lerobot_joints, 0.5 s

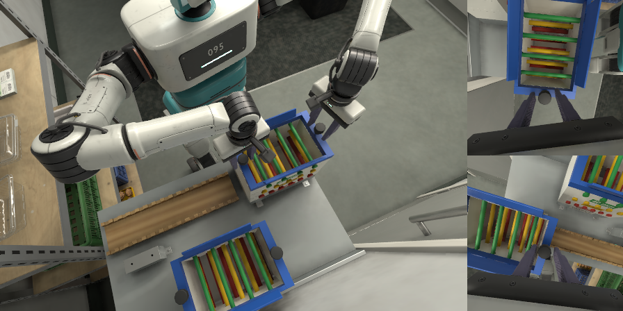R joints 118 29 -103 109 -66 83 -100, 388 -86 270, 0 0 -100, -6 -100 0, 44. L joints 134 30 -128 103 -55 72 146, 441 160 271, 0 0 -100, -100 -4 0, 51. Torso joints 383. Base. Camera 589 -220 912, -33 18 -93, 56 82 -4
{"right_j1.pos": 118.2, "right_j2.pos": 28.6, "right_j3.pos": -103.2, "right_j4.pos": 109.2, "right_j5.pos": -66.2, "right_j6.pos": 83.1, "right_j7.pos": -100.2, "right_grip.pos": 35, "left_j1.pos": 133.9, "left_j2.pos": 30.3, "left_j3.pos": -128.5, "left_j4.pos": 102.8, "left_j5.pos": -55.2, "left_j6.pos": 72.4, "left_j7.pos": 146.1, "left_grip.pos": 39, "t1.pos": 382.9, "forward.pos": 0.0, "left.pos": 0.0, "turn_left.pos": 0.0}

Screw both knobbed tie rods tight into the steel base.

{"right_j1.pos": 118.6, "right_j2.pos": 28.1, "right_j3.pos": -104.0, "right_j4.pos": 108.6, "right_j5.pos": -66.2, "right_j6.pos": 82.8, "right_j7.pos": -94.2, "right_grip.pos": 13, "left_j1.pos": 133.1, "left_j2.pos": 30.7, "left_j3.pos": -127.3, "left_j4.pos": 102.7, "left_j5.pos": -56.1, "left_j6.pos": 73.1, "left_j7.pos": 140.7, "left_grip.pos": 16, "t1.pos": 382.9, "forward.pos": 0.2, "left.pos": 0.0, "turn_left.pos": 0.0}
